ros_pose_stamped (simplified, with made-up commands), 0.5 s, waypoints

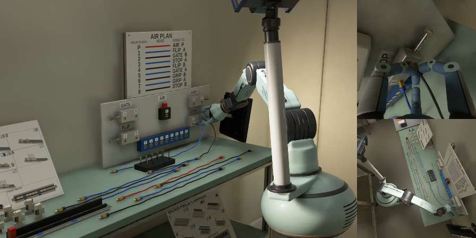R 690 -394 115, 83 5 -56, -55 -7 -83, 6, tips 0 -7 127, 12 6 132, -11 5 132. Base. Camera -789 1548 659, 63 -74 -21, -76 -65 1
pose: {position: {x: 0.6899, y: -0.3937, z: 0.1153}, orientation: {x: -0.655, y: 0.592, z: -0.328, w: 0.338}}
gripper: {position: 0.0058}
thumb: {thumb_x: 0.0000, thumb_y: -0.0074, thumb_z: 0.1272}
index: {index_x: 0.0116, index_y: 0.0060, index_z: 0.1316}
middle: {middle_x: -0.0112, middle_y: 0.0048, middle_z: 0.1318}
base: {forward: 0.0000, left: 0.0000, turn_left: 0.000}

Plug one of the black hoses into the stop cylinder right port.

pose: {position: {x: 0.6899, y: -0.3924, z: 0.1161}, orientation: {x: -0.656, y: 0.591, z: -0.327, w: 0.337}}
gripper: {position: 0.0000}
thumb: {thumb_x: 0.0000, thumb_y: -0.0065, thumb_z: 0.1272}
index: {index_x: 0.0096, index_y: 0.0049, index_z: 0.1306}
middle: {middle_x: -0.0082, middle_y: 0.0037, middle_z: 0.1308}
